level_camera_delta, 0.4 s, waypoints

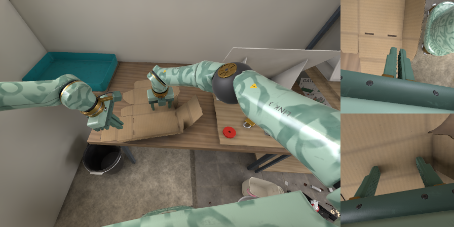R -45 570 451, -2 99 12, 98 0 17, 69. L -196 481 291, 32 94 8, 3 7 -100, 5. Base. Head -9 54. Camera 586, 0 81 58, 100 0 0

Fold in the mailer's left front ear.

R500510500500500499501 L497519435508507505495 B500500500
